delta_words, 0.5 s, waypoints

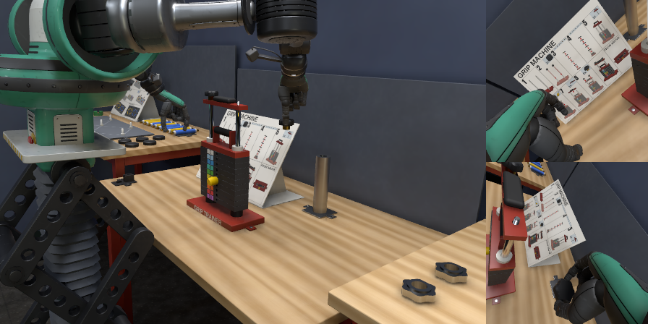R 119 169 1102, 1 100 -1, 11 1 99, 23, tips 15 21 124, 15 72 125, 6 45 63, -10 43 56, -22 42 51. L -232 253 1417, -1 100 -1, -87 -1 -49, 37, tips 15 -11 125, 15 -82 125, 7 -44 74, -10 -41 66, -21 -39 60. Base. Camera 483, 0 25 97, 100 -2 0

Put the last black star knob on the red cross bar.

R left 78 up 84 away 26 cw 3 close 15t501515497i501487497m500500500r500500500l501499501 L up 1 tipaway 0t501500500i500499500m500500499r500500500l500500500 B500500500
